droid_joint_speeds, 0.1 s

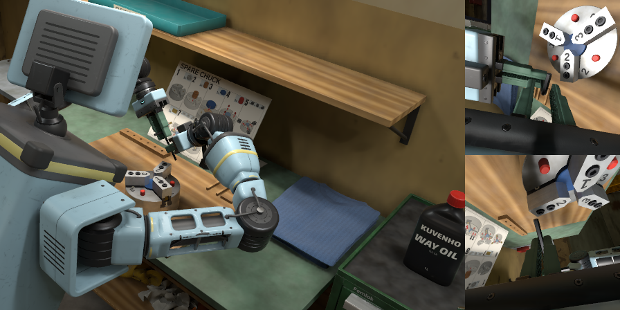R joints 116 36 -70 104 -71 62 -25, 501 -10 174, 0 76 -65, -100 0 -1, 6. L joints 115 30 -59 101 103 -81 -109, 499 23 205, 0 -64 -77, 0 77 -64, 24. Torso joints 353. Base. Camera -377 -901 893, 69 52 -50, 65 -75 11

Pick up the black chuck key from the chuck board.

[0.00, 0.00, 0.00, 0.00, 0.00, 0.00, 0.00, 1.00, -0.03, -0.02, -0.02, 0.00, -0.04, 0.03, 0.00, 0.78, 0.000, 0.000, 0.000, 0.00]
